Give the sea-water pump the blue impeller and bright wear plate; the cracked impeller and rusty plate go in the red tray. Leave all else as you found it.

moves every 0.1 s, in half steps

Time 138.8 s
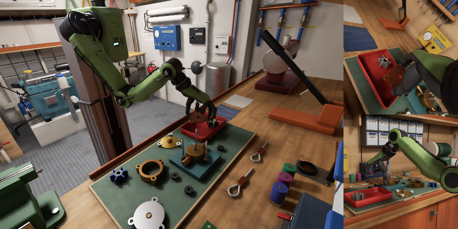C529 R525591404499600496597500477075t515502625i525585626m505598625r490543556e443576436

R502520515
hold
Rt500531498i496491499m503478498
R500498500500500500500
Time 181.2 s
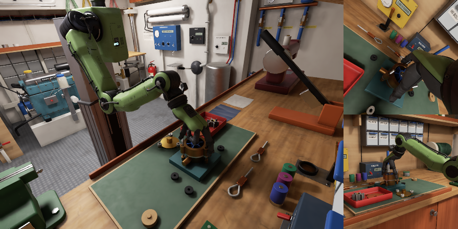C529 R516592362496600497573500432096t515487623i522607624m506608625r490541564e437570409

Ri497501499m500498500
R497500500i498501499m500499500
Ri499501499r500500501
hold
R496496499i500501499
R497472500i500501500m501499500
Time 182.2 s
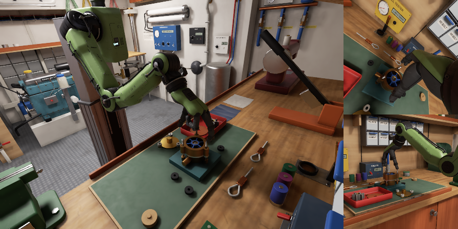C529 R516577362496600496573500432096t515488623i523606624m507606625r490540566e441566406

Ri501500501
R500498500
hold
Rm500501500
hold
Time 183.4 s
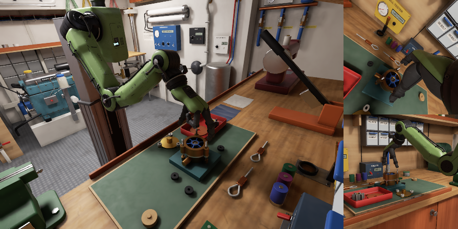C529 R516576362496600496573501432096t515488623i523604625m507606625r490540566e442566406

Ri495502499m498453485
Ri493502499m499446465
Rm501461454
Rm502484466
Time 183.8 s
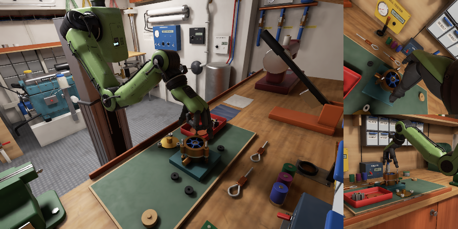C529 R516576362496600496573501432076t515488623i517606624m505552599r490540566e442566406

Ri499500500
Rm500499495
hold
R491498513t500513502i499492502
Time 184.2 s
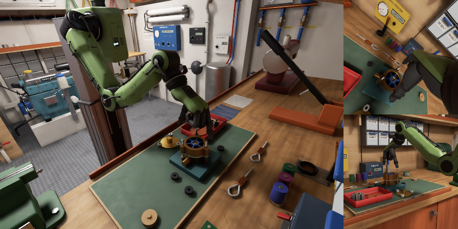C529 R516576362496600496573501432072t515488623i515606624m506544574r490540566e442566406

R472498534501500499500t500516502i499488502
R450498555503502497500t500514501i500488501
R437498570t500509500i500489500
R436510574503498497500t500509499i500490499
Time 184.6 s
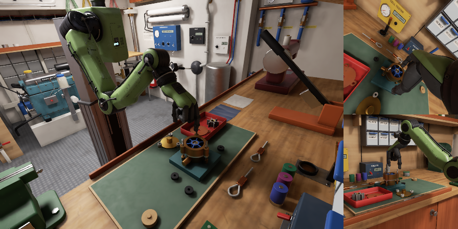C529 R507576372497600497573500431047t515505625i515590626m506544574r490540566e435572410

R440530569503496497500t500511500i500489500
R450554558504496498500t500511500i500488500
R461576546503494500500t500510500i500488500
R473580532503494500500t500509500i500493500
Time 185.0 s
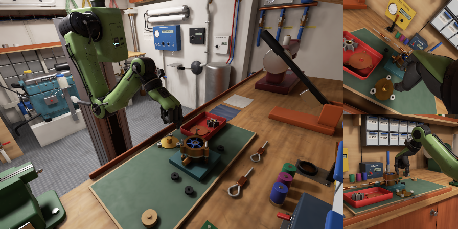C529 R496586384499600498575500434026t515518625i515575625m506544574r490540566e421581419

R480570525503494500500t500502500i500495500
R488548516t500503500i500496500
R496524507500498500500t500504499i500495499
Rt501514497i502486497m500500498r500500498
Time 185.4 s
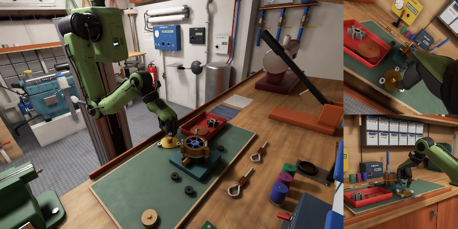C529 R493597388499600499577500436018t515524625i515569625m506544574r490540566e413584424

R500500500t500504499i500496499m500499500r500500499
Rt500497501i499504501m500500501r500500501
Rr500500501
hold
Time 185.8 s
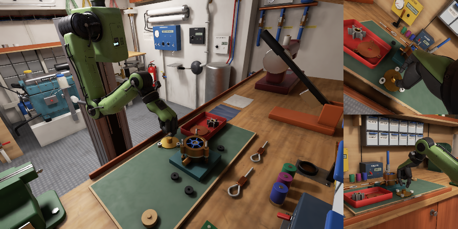C529 R493597388499600499577500436015t515526624i515568625m506544574r490540566e413584424

hold
R501518499t500499500
R500536497501500499500
R499540499
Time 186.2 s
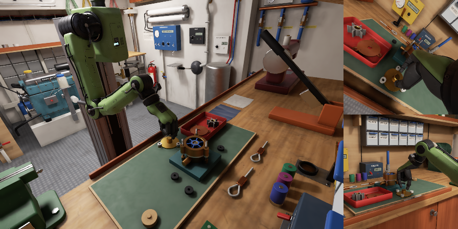C529 R493600387500600500577500436017t515525625i515569625m506544574r490540566e412584425

R500530500
R500516500
hold
R500500500
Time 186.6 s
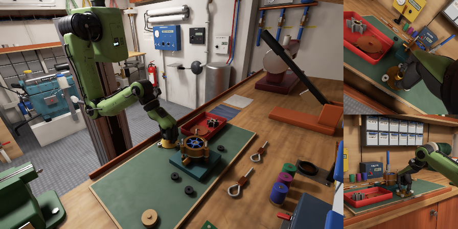C529 R493604387500600500577500436017t515524625i515569625m506544574r490540566e410584426

hold
Rt500505500i500496500
Rt500506500i500495500
Ri500495500
Rt500505500i500495500
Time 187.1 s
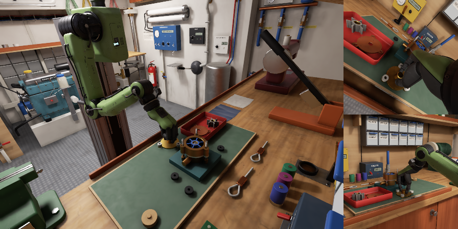C529 R493604387500600500577500436009t515530625i515565626m506544574r490540566e410584426

Rt500504500i500499500
Rt500503499i500496499
Rt501509497i502489497m500500498r500500498
Rt502515495i503483495m500500497r500500497
Rt502517494i503483494m500500497r500500497
Rt501517494i502482494m500500497r500500497
Ri503483494m500500497r500500497
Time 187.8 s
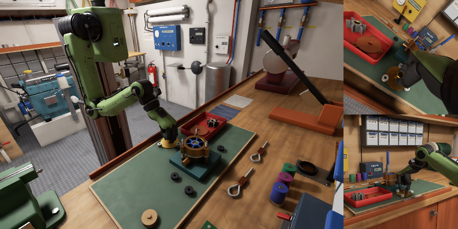C529 R493604387500600500577500436007t516532624i515563625m506544571r490540562e410584426

Rm500500497r500500497
Rm500500497r500501497
R500496500
R501484501t501517495m500500497r500501497
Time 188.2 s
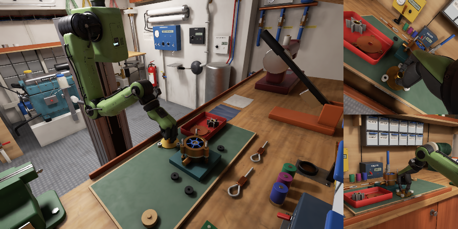C529 R493604387500600500577500436007t516532624i516563625m506544567r490541559e410584426

R501466501500500500500
R504440498500502500500m500500497r500501498
R505416494500506500500
R511402491500506500500
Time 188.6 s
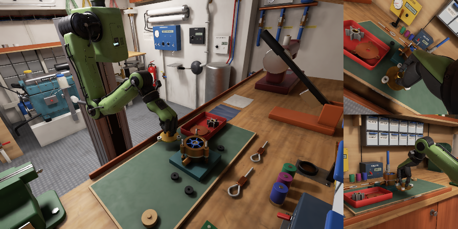C529 R493593387500600500575500434007t515532624i517563626m507544564r490542556e415583423

R514402488500508500500t503517495m500501499r500501500
R522408476500508500500
R532420464500508500500
R547448445500508500500
